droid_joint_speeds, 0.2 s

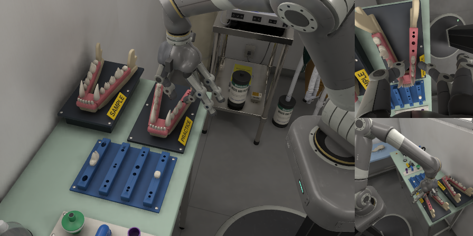R joints -32 36 -75 118 17 73 123, 437 -209 98, -7 2 -100, -90 44 8, 20, tips 0 -23 176, 30 110 168, 0 21 178, -30 110 168. Torso joints 705. Base. Camera 480 554 746, -4 -72 -70, -100 1 5

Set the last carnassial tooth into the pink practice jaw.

[-0.37, -0.28, -0.31, 0.08, -0.09, -0.14, -0.02, 0.86, 0.000, 0.000, 0.000, 0.000, 0.031, -0.025, 0.000, 0.000, 0.000, 0.000, 0.040, -0.031, 0.000, 0.000, 0.000, 0.00]
